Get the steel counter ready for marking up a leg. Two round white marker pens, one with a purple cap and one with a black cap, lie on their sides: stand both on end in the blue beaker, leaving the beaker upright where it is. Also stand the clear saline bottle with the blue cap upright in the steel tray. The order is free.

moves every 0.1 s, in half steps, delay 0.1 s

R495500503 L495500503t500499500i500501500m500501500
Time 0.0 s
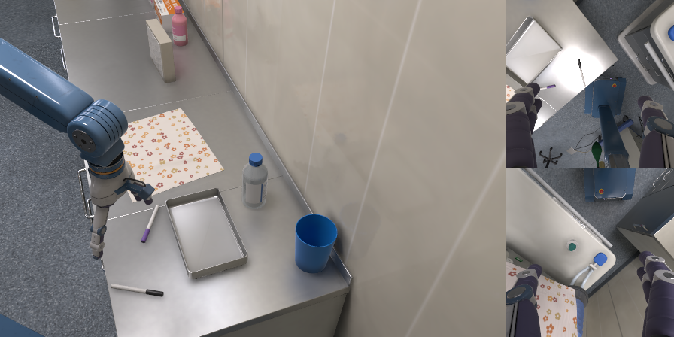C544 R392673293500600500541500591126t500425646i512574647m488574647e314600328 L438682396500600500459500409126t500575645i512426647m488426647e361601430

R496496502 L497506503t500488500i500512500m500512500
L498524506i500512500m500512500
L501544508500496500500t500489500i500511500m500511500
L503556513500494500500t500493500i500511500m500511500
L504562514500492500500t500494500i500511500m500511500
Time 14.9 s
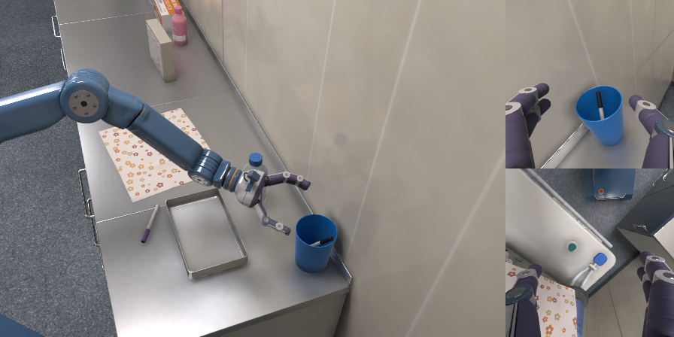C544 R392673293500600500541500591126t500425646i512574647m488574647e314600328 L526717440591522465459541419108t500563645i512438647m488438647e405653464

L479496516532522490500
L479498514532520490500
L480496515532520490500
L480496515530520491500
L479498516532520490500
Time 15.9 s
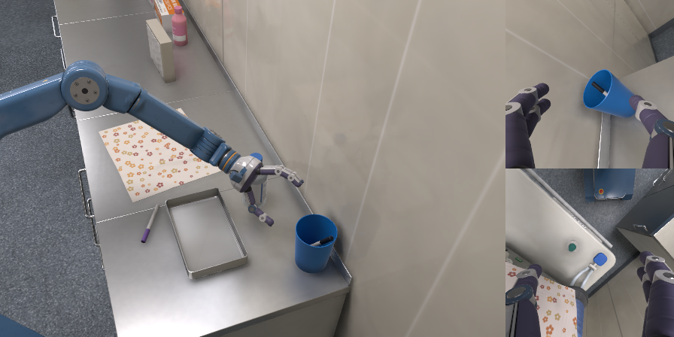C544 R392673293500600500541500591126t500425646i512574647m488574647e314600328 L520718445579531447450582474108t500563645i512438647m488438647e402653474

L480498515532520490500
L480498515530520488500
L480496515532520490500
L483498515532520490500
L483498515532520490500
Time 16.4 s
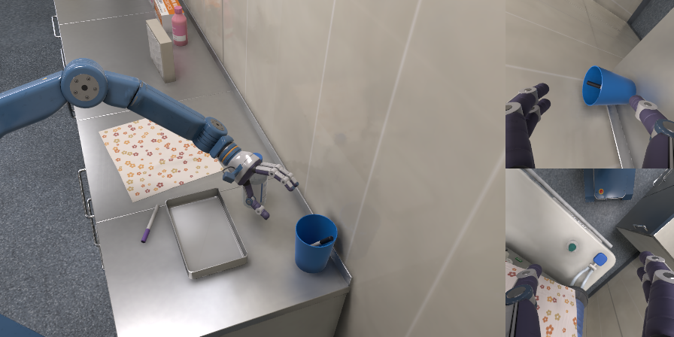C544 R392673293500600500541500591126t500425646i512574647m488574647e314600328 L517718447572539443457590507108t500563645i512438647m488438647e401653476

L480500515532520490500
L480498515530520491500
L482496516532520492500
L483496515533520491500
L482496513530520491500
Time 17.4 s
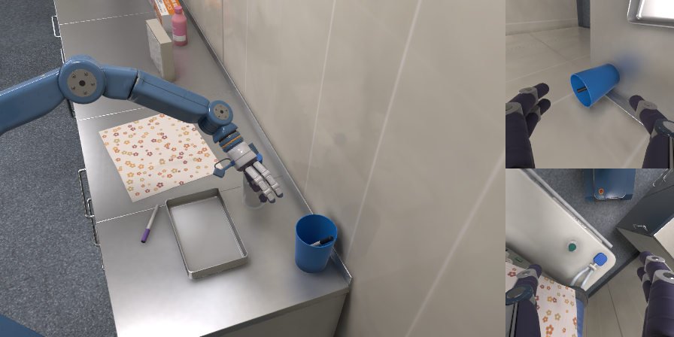C544 R392673293500600500541500591126t500425646i512574647m488574647e314600328 L511720451556561445486573567108t500563645i512438647m488438647e400651476

L482496513531520494500
L480498512531522494500
L480500512532522495500
L480498512532522495500
L480496512532522495500
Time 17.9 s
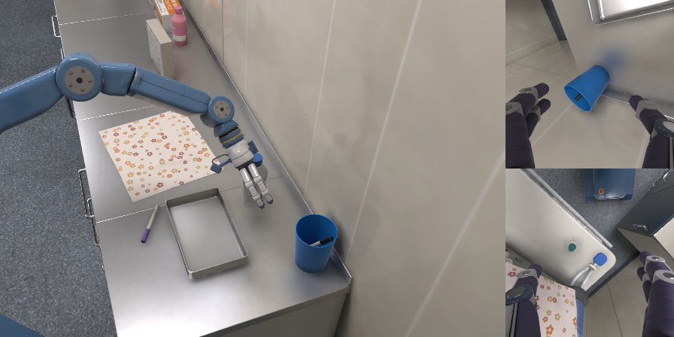C544 R392673293500600500541500591126t500425646i512574647m488574647e314600328 L509721453550573452506552585108t500563645i512438647m488438647e400648475

L480498512531522497500
L480498512531522497500
L480498512531522497500
L480498512532524498500
L480500512531522500500
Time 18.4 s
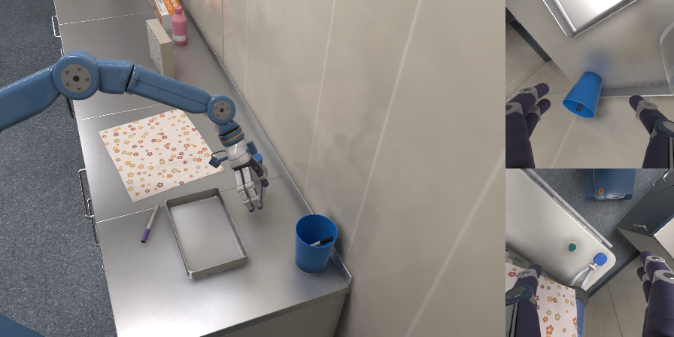C544 R392673293500600500541500591126t500425646i512574647m488574647e314600328 L506721455543583464527527593108t500563645i512438647m488438647e400646472

L478500511531522500500
L478498511530522498500
L480498512528522500500
L484496510518514499500
hold
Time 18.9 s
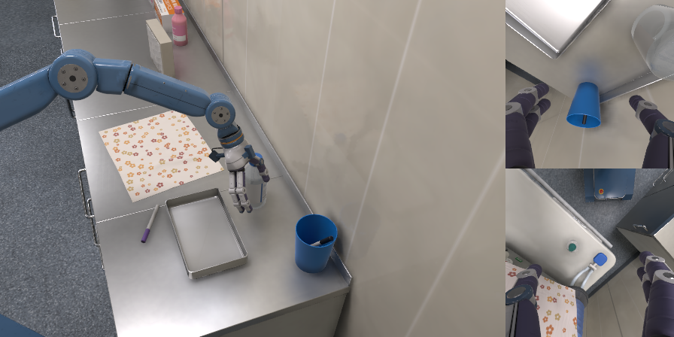C544 R392673293500600500541500591126t500425646i512574647m488574647e314600328 L504722456538589476545505589108t500563645i512438647m488438647e400643469

hold
hold
L485498509513508500500
L481500511526518500500
L478500511533524501500
L480500512532524502500
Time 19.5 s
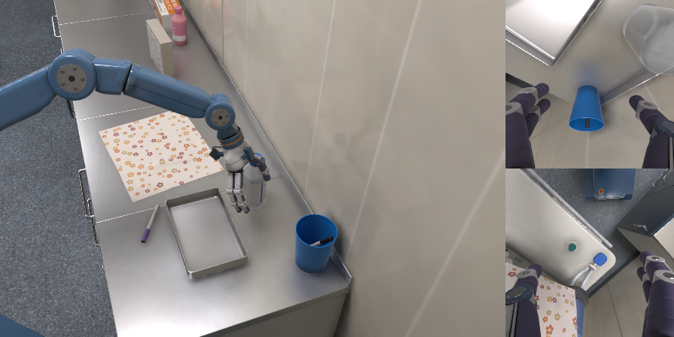C544 R392673293500600500541500591126t500425646i512574647m488574647e314600328 L503722457536592483553495584108t500563645i512438647m488438647e400642467

L480498512532524502500
L480500512530522501500
L480500512529522503500
L480498512530524504500
L481498511532524505500
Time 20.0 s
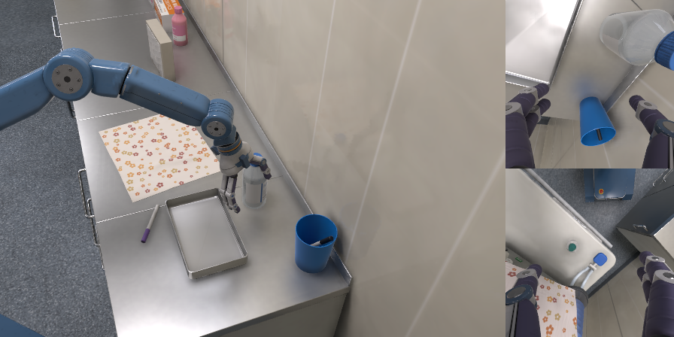C544 R392673293500600500541500591126t500425646i512574647m488574647e314600328 L500723459532595500571475566108t500563645i512438647m488438647e400640463

L481500511530524504500
L481502511530524504500
L482500513530524504500
L482500513529524505500
L480500512531524507500
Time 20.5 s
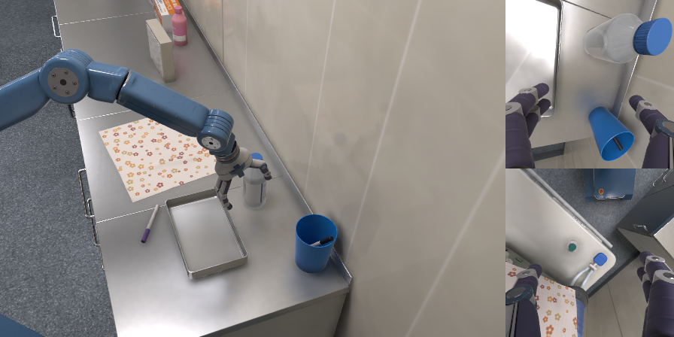C544 R392673293500600500541500591126t500425646i512574647m488574647e314600328 L498724460531593518585464539108t500563645i512438647m488438647e400638459

L481500511531524507500
L481500511529524508500
L483500512529524508500
L484502513528524507500
L484502513528526507500
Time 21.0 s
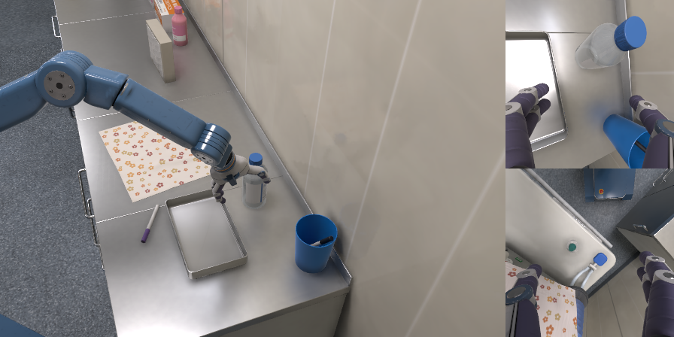C544 R392673293500600500541500591126t500425646i512574647m488574647e314600328 L496725462531589534593464509108t500563645i512438647m488438647e401637455

L482502513529526508500
L482502513529524508500
L483502512528524510500
L484502513528526510500
L484502513527526509500
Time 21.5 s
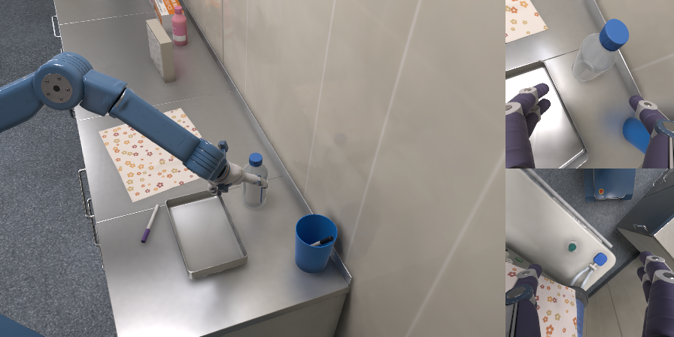C544 R392673293500600500541500591126t500425646i512574647m488574647e314600328 L494726464534581548594473478108t500563645i512438647m488438647e401636452

L485502516527526509500
L485502516528526510500
L483506517527524511500
L484508520527524511500
L490514531525522510500
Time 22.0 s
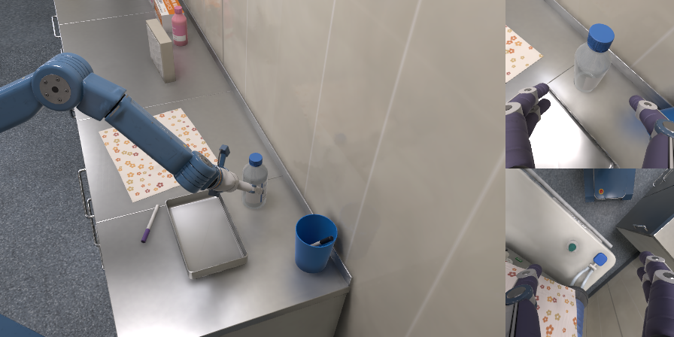C544 R392673293500600500541500591126t500425646i512574647m488574647e314600328 L492727467540572557587490452108t500563645i512438647m488438647e401636452

L495520537521516509500
L495516529512510504500
L494504513504502501500
hold
hold
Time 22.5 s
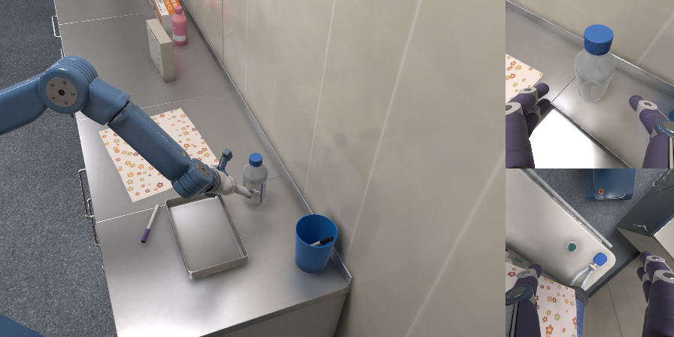C544 R392673293500600500541500591126t500425646i512574647m488574647e314600328 L493731472542567561582500442108t500563645i512438647m488438647e402639453

hold
L492496507
L494496508
hold
hold
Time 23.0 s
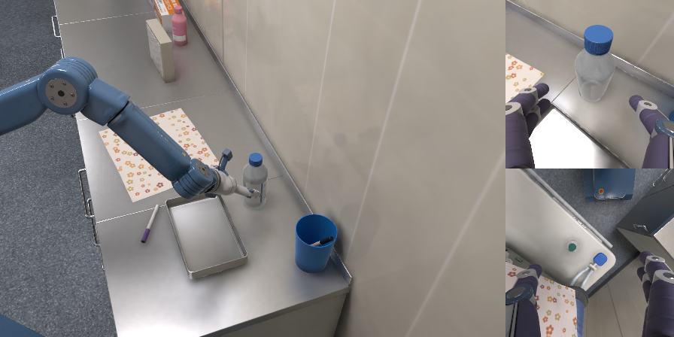C544 R392673293500600500541500591126t500425646i512574647m488574647e314600328 L493731472542567561582500443108t500563645i512438647m488438647e402639453

L492496507
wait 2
L510512529
L527528550
L532538559
L529536557
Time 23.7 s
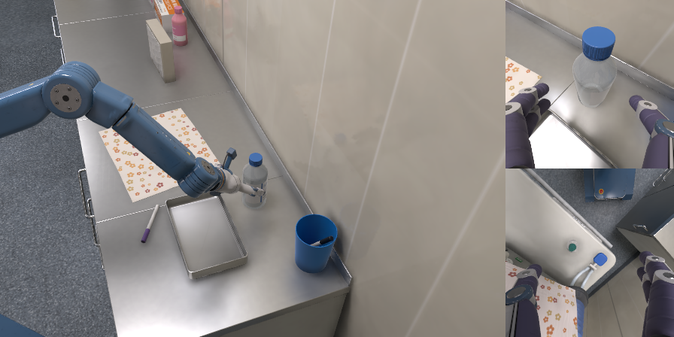C544 R392673293500600500541500591126t500425646i512574647m488574647e314600328 L497735477542567561582500443108t500563645i512438647m488438647e405647454

L521528548
L510518536
L498506519
hold
hold
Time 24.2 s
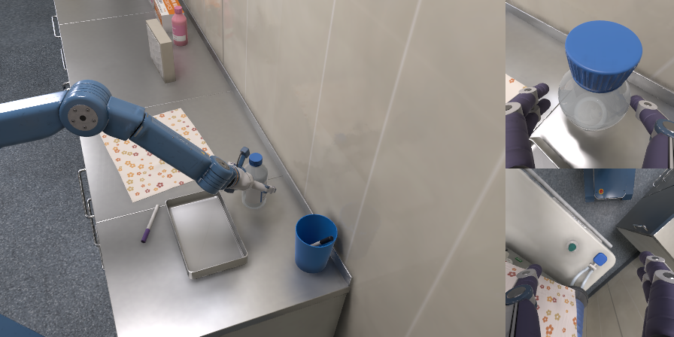C544 R392673293500600500541500591126t500425646i512574647m488574647e314600328 L503741485542567561582500443108t500563645i512438647m488438647e407655455

hold
Lt500487500i500512500m500512500
hold
Lt500489500i500511500m500512500
Li500511500m500512500
Lt500497500i500512500m500512500
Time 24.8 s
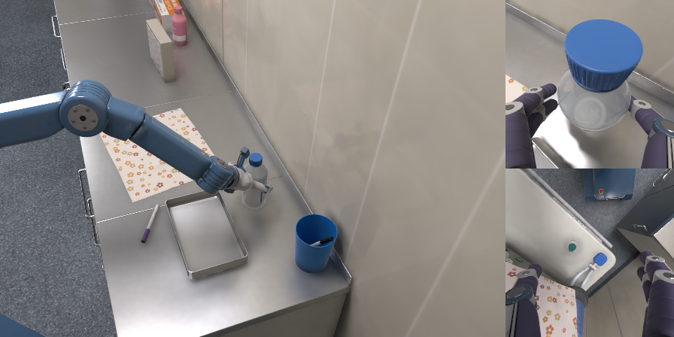C544 R392673293500600500541500591126t500425646i512574647m488574647e314600328 L503741485542567561582500442083t500550645i512450647m488450647e407655455

L488494508t500496500i500512500m500512500
Lt500493500i500512500m500512500
Lt500491500i500505500m500505500
Lt500503500i500501500m500499500
Lt500495500i500505499m500506499
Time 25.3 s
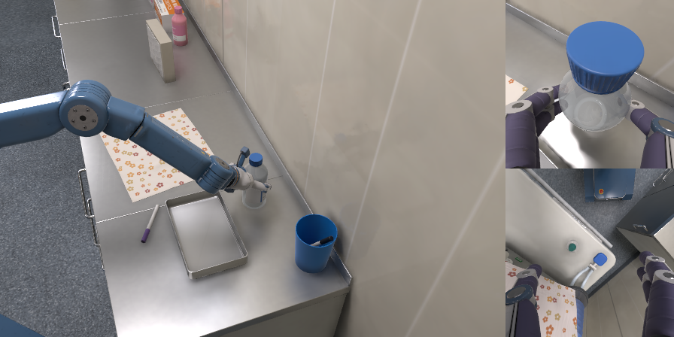C544 R392673293500600500541500591126t500425646i512574647m488574647e314600328 L503741485542567561582500443066t500547646i512464647m488463646e407655455

L488496506t500487499i500511498m500512498
Lt500479498i500515497m500517497
hold
Lt500478497i500517497m500518497
Lt500479497
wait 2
L488472506
L485448503
L475420490501490498500
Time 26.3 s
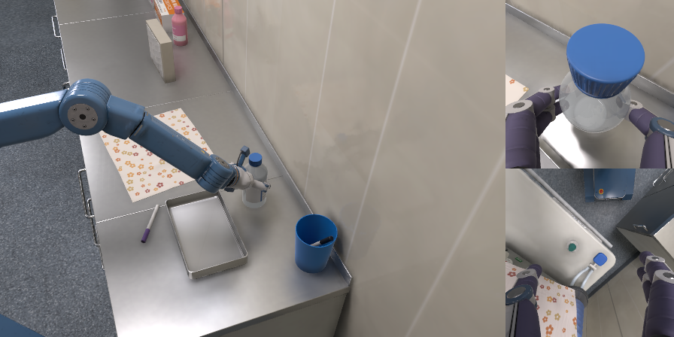C544 R393673293500600500541500591126t500425646i512574647m488574647e314600328 L504737485542567560582500442063t500545646i512466646m488464646e406652456

L455408474501482498500
L435422450503478500500
L420450433502476501500
L414480425502474501500
L414494425500474500500
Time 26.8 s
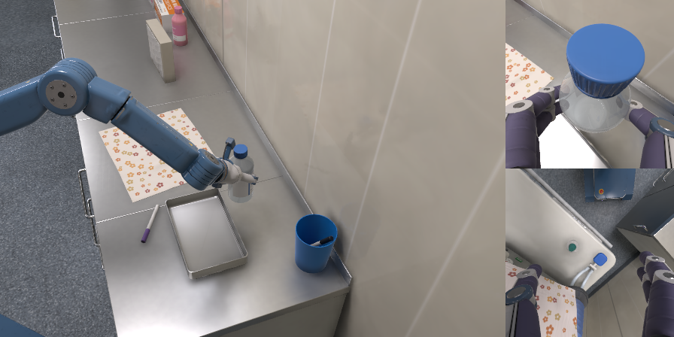C544 R392673293500600500541500591126t500425646i512574647m488574647e314600328 L489724471531567567591500458063t500545646i512466646m488464646e401637450

L415506426500474500500
L418512426500476500500
L428516437500482500500
L441518449500488500500
L463512473
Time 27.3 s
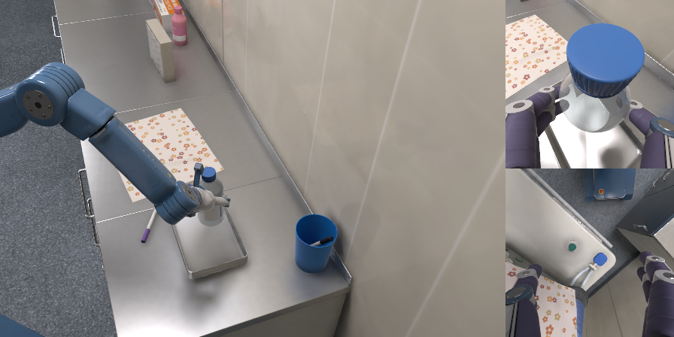C544 R392673293500600500541500591126t500425646i512574647m488574647e314600328 L472728454520567572596500473063t500545646i512466646m488464646e399633435

hold
hold
hold
hold
hold
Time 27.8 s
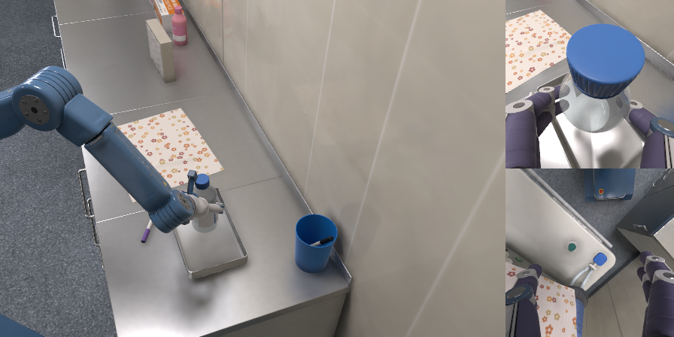C544 R392673293500600500541500591126t500425646i512574647m488574647e314600328 L470729453519567572597500474063t500545646i512466646m488464646e398633434

L492492501
hold
hold
hold
L493514502
L493536502
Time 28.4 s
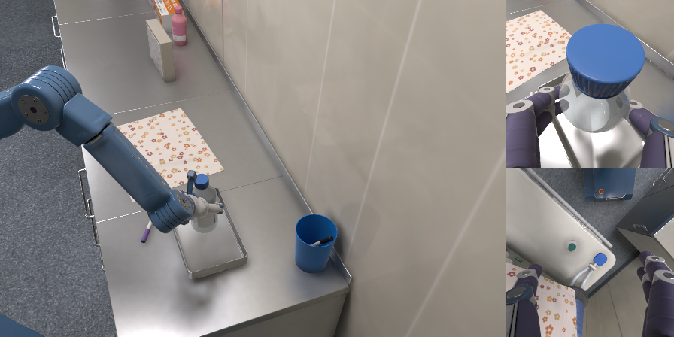C544 R392673293500600500541500591126t500425646i512574647m488574647e314600328 L470729452519567571597500474063t500545646i512466646m488464646e399634433

L495542503
L495532503
L495522503
L493512502
L493502502
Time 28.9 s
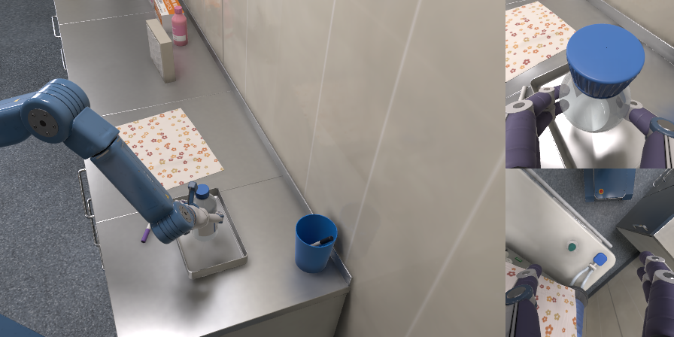C544 R393673293500600500541500591126t500425646i512574647m488574647e314600328 L470739453519567572597501474063t500545646i512466646m488464646e402640432

hold
hold
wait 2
L495496503t500484498i500512498m500513498
Lt500495500i500504500m500504500
Lt500501500i500499500m500499500
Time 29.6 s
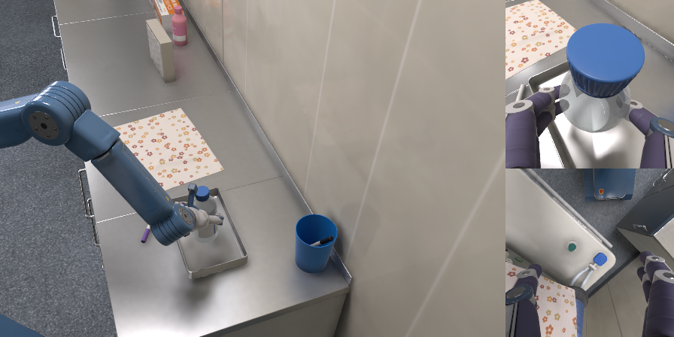C544 R392673293500600500541500591126t500425646i512574647m488574647e314600328 L470740452519567572597500474063t500545645i512465646m488464646e402640432

Lt500503500i500497500m500497500
Lt500504500i500495500m500495500
Lt500516499i500478499m500479499
Lt500514500m500481500
Lt500506500i500486500m500488500
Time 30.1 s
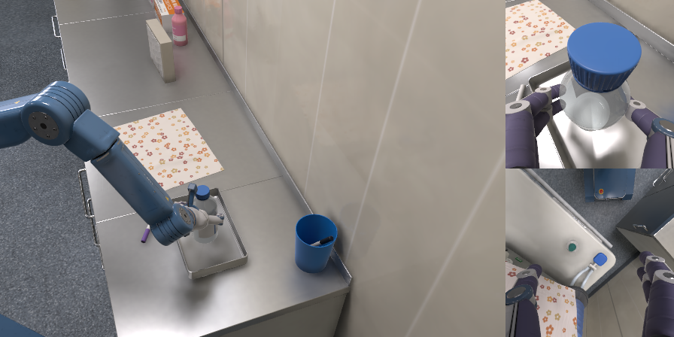C544 R392673293500600500541500591126t500425646i512574647m488574647e314600328 L470740452519567572597500474088t500556645i512452647m488451647e402640432

Lt500498500i500496500
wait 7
L496498505
hold
hold
hold
L492470491t500487500i500512500m500511500
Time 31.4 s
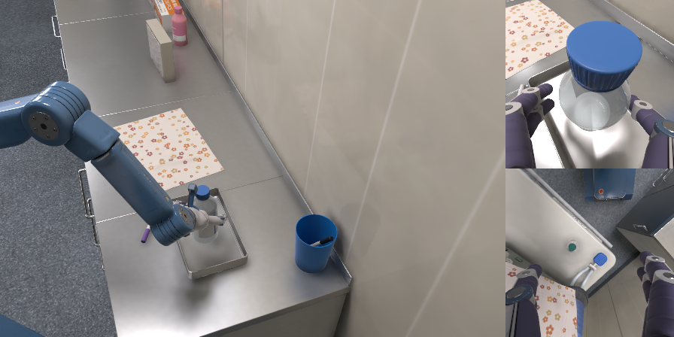C544 R392673293500600500541500591126t500425646i512574647m488574647e314600328 L470740452519567572597500474096t500557645i512443647m488444647e402640432

L487442474
L483420461i500511500m500511500
L478414457500500500500t500496500i500512500m500511500
L473414457490498502500t500498500i500512500m500511500
L462426467478496505500t500496500i500512500m500512500
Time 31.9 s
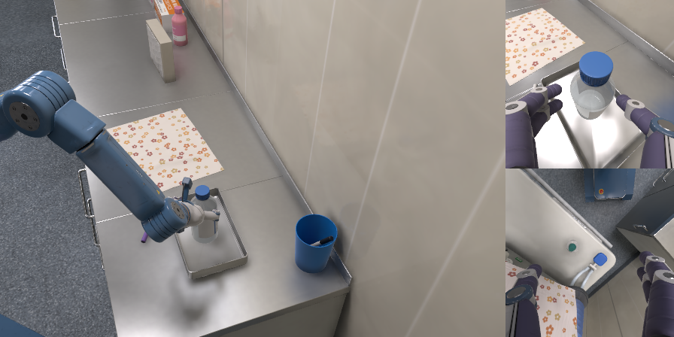C544 R392673293500600500541500591126t500425646i512574647m488574647e314600328 L467724444519568571596500474068t500544646i512459647m488459647e393627427

L448468491469494506500t500493500i500512500m500512500
L436508512467494506500t500489500i500512500m500512500
L429532527465494508500t500488500i500511500m500511500
L431536532465494508500t500488500i500506500m500506500
L430538533465494508500t500495500i500501500m500502500
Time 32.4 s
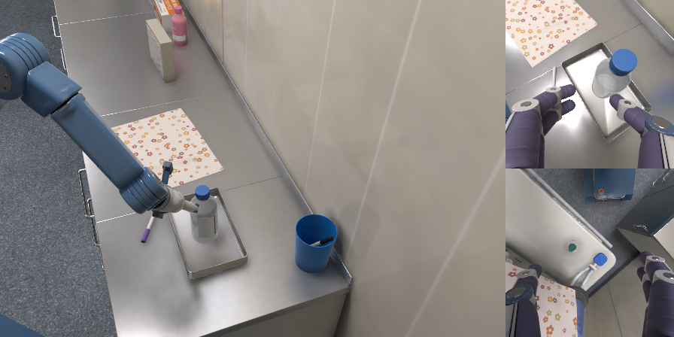C544 R392673293500600500541500591126t500425646i512574647m488574647e314600328 L453722442513586550597499478039t500532646i512476647m488476647e386616444

L430536533465494508500t500495499i500506499m500506499
L430538533467492509500t500495500i500501500m500502500
L430540533468492510500t500494499i500505499m500505499
L435544532470494509500t500487496i500509497m500509497
L446548528472496509500t500499500i500499500m500499500
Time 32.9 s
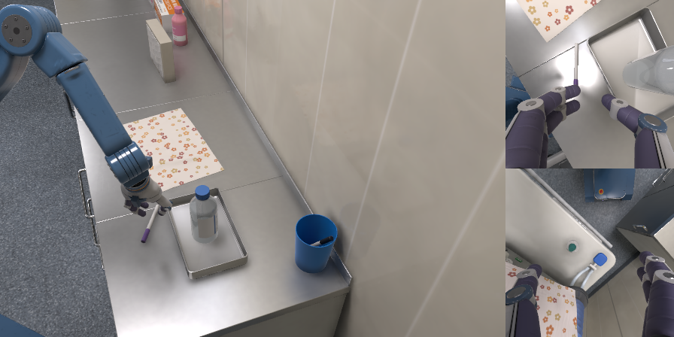C544 R392673293500600500541500591126t500425646i512574647m488574647e314600328 L436733448505597522598499483025t500523645i512481646m488481646e382623480

L457556524481496508500
L469554519488496506500
L477536512
hold
hold
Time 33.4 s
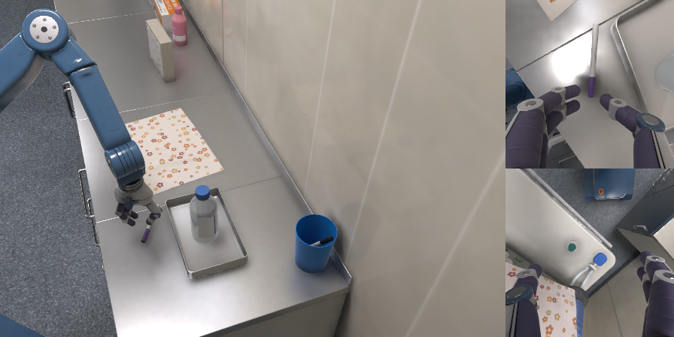C544 R392673293500600500541500591126t500425646i512574647m488574647e314600328 L430745450501600509599500485026t500522645i512479646m488479647e381636494

L487496513
hold
L490502512
L492524509
L494548508
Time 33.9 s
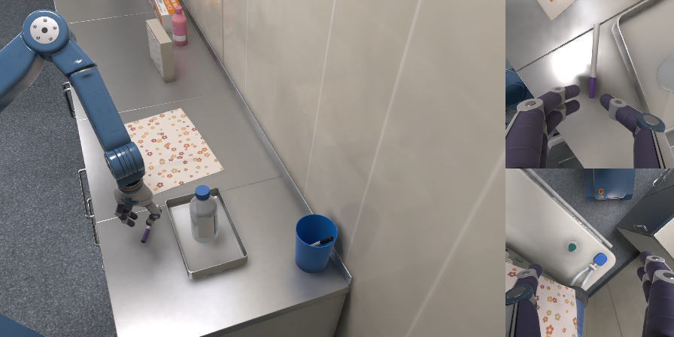C544 R392673293500600500541500591126t500425646i512574647m488574647e314600328 L430746450501600509599501485026t500522645i512479646m488479647e383636492

L494554508
L492544509
L490530510
L488520511
L490508510
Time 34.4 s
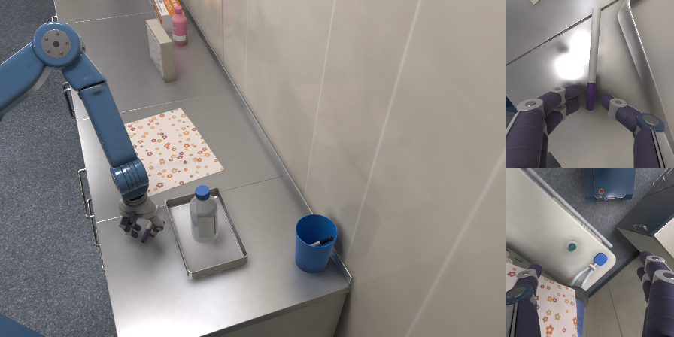C544 R392673293500600500541500591126t500425646i512574647m488574647e314600328 L431758450500600509599501484026t500523645i512479646m488479647e389638485

hold
hold
hold
Lt500496500i500504500m500505500
hold
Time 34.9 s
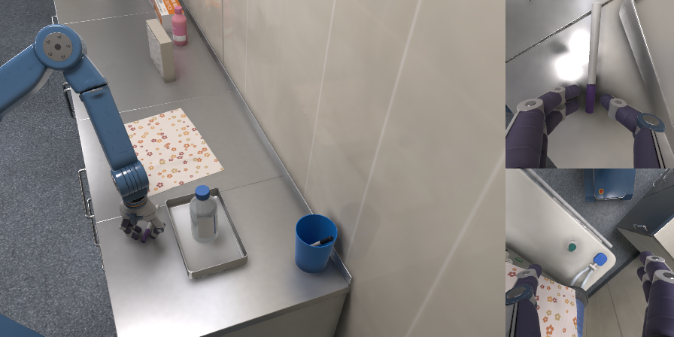C544 R392673293500600500541500591126t500425646i512574647m488574647e314600328 L431759450501600509599501485025t500522645i512480646m488479646e390638485

Lt500496500i500505500
Lt500496500i500505500m500505500
Lt500496500i500505500m500505500
Lt500496500i500505500
Lt500496500i500505500m500505500
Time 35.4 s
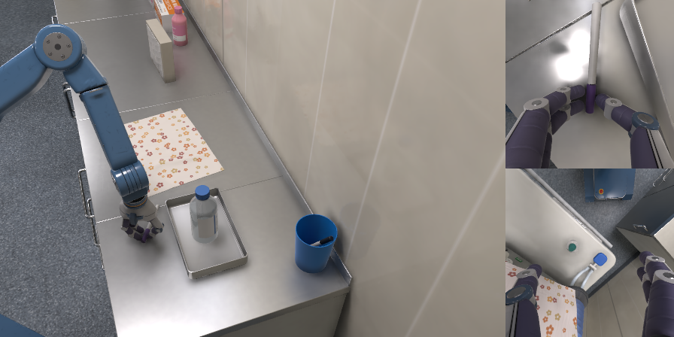C544 R392673293500600500541500591126t500425646i512574647m488574647e314600328 L431759450501600509599501485011t500515645i512487647m488487646e390638485

Lt500496500i500505500m500505500
Lt500499500i500501500m500501500
Lt500495498i500504498m500503498
Lt500490496i500507497m500506497
Lt500487494i500510496m500509496
hold
Li500510496m500510497
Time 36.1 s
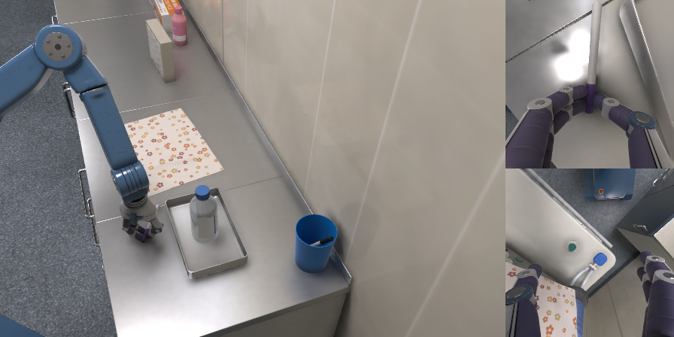C544 R392673293500600500541500591126t500425646i512574647m488574647e314600328 L431759450501600509599501485007t500513645i512489647m488488646e390638485

hold
hold
L490468510
L492438504498498499500
L500414490492490494500
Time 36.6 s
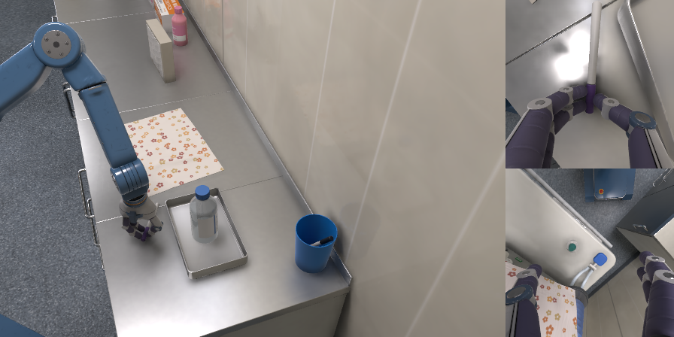C544 R392673293500600500541500591126t500425646i512574647m488574647e314600328 L431753449501600509599500485007t500513645i512489647m488489647e386636488

L507412475486482489500
L516426464483476483500
L521448458481474482500
L523464452479472481500
L523472452479472481500
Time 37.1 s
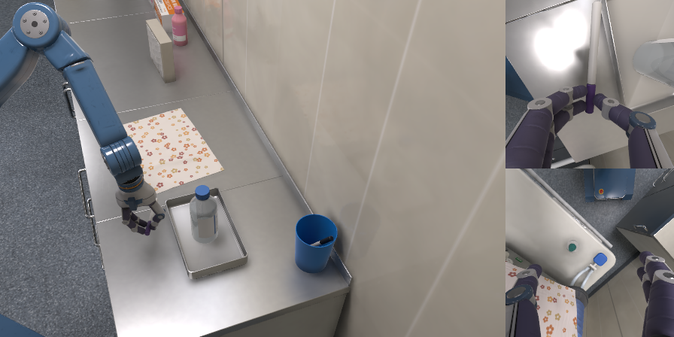C544 R392673293500600500541500591126t500425646i512574647m488574647e314600328 L438737437516599495599484506007t500513645i512489647m488489647e380628488

L525476453479474481500
L528478456479474481500
L533476460478474480500
L537476463478474480500
L544476468478472480500
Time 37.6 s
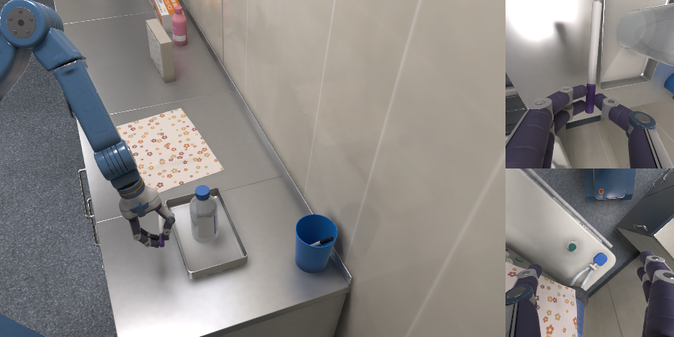C544 R392673293500600500541500591126t500425646i512574647m488574647e314600328 L450730424536592484590471533007t500513645i512489647m488489647e381620476

L544476474479472481500
L544476481479474481500
L544474487482476481500
L546474494482476481500
L548474495482476481500
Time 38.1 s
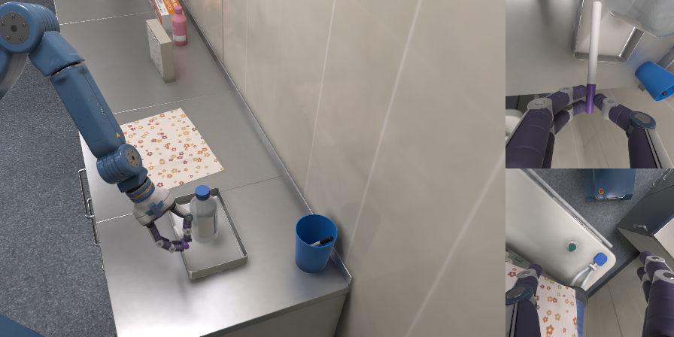C544 R392673293500600500541500591126t500425646i512574647m488574647e314600328 L465722417555581480574464557007t500513645i512489647m488489647e382617467

L551474495482476481500
L556470494481474479500
L561468495478472480500
L561466498478472480500
L561464501479472478500
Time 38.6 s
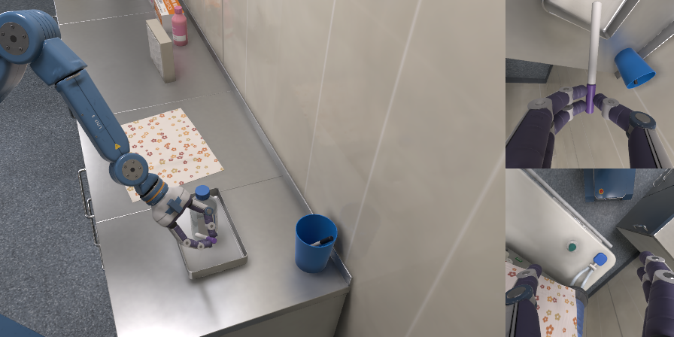C544 R392673293500600500541500591126t500425646i512574647m488574647e314600328 L481715415572566481552465578007t500513645i512489647m488489647e385617459

L560464505479472478500
L561466513478472480500
L560468521478472480500
L559470529479472478500
L556472535479472478500
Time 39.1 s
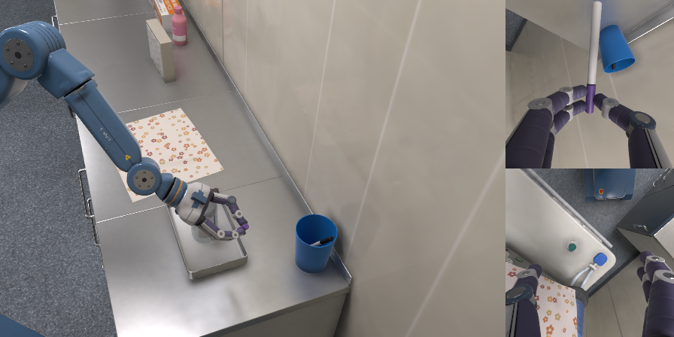C544 R392673293500600500541500591126t500425646i512574647m488574647e314600328 L497707418586549490526474593007t500513645i512489647m488489647e390621452

L556472542479472478500
L552476547479472478500
L551478549479472478500
L551480549479470478500
L554482544481470479500
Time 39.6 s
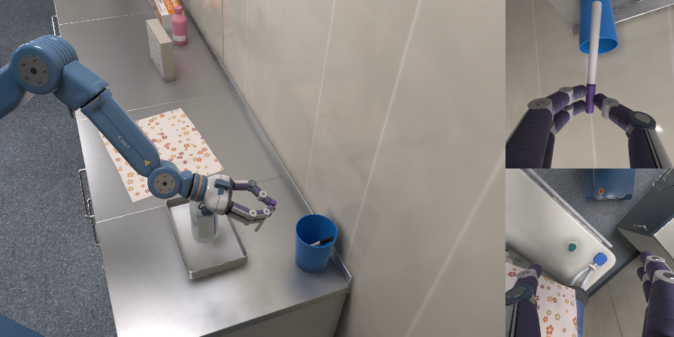C544 R392673293500600500541500591126t500425646i512574647m488574647e314600328 L513701429595531505498490600007t500513645i512489647m488489647e395628450

L559486538481472479500
L570490531482474481500i500511495m500510495
L578496524485476483500
L574504513489482488500
L559508504495490493500
